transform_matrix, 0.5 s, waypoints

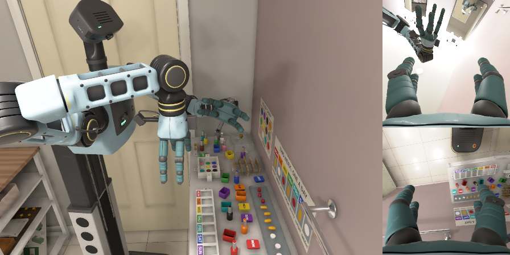R 364 -305 456, 0 0 -100, 0 100 0, 112, tips 19 -66 131, 19 66 131, -19 66 131, -19 -66 131. L 470 -111 489, -9 -94 34, 92 -21 -34, 112, tips 19 66 131, 19 -66 131, -19 -66 131, -19 66 131. Base. Camera 491 -836 831, -14 87 -46, 99 13 -5
right matrix: -1.000 0.001 -0.002 0.364 0.001 1.000 0.004 -0.305 0.002 0.004 -1.000 0.456; gripper: 0.112; thumb: 0.019 -0.066 0.131; index: 0.019 0.066 0.131; middle: -0.019 0.066 0.131; ring: -0.019 -0.066 0.131
left matrix: -0.384 0.919 -0.086 0.470 -0.284 -0.207 -0.936 -0.111 -0.878 -0.336 0.340 0.489; gripper: 0.112; thumb: 0.019 0.066 0.131; index: 0.019 -0.066 0.131; middle: -0.019 -0.066 0.131; ring: -0.019 0.066 0.131
base: 0.000 0.000 0.000

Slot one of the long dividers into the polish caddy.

right matrix: -1.000 0.002 -0.002 0.364 0.002 1.000 0.002 -0.305 0.002 0.002 -1.000 0.456
left matrix: -0.318 -0.454 0.832 0.577 -0.318 -0.776 -0.545 0.096 0.893 -0.438 0.103 0.356
